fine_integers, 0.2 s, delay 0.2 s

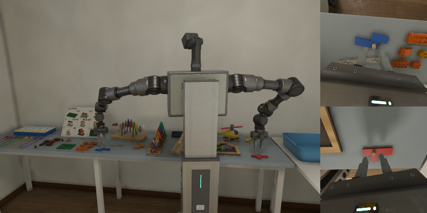R 181 -483 815, 0 0 -100, 4 -100 0, 33. L 373 714 812, 0 0 -100, 32 95 0, 33. Base. Camera -1293 215 1450, 98 1 -21, 0 -100 -2
18139,-48273,81499,31408,675,20,3350,37324,71401,81188,5092,30998,-59,3312,0,0,0

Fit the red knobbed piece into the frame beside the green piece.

17833,-48331,81270,31419,568,4,3350,37364,71416,81155,5093,31005,-58,3312,-1,0,-1
